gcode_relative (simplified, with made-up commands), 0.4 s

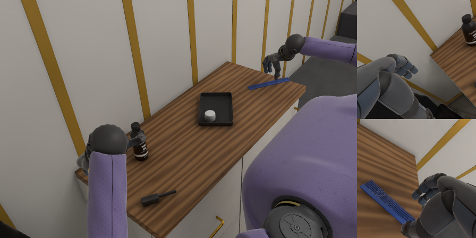R 536 -534 52, 2 -1 -100, 87 -49 2, 46, tips 17 10 105, 26 71 107, 7 71 107. L 503 359 225, 0 0 -100, -100 0 0, 83, tips 17 11 104, 26 -92 107, 7 -92 107. Camera -34 627 822, 55 -56 -62, -75 -65 -8

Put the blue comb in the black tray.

T1 G91 G1 X-1.3 Y-10.3 Z-12.9 A0.1 B0.1 C-2.5 S45.5
